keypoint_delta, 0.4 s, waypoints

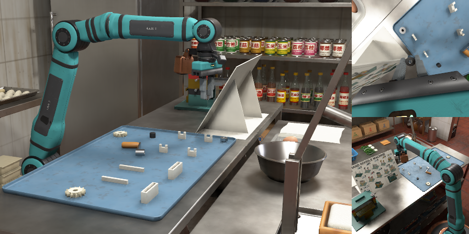R 110 330 1620, 1 100 -1, -72 0 -70, 25. Base. Camera 495, 0 25 97, 100 0 0

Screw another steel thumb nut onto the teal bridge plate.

R429485647480499488521499516 B500500500
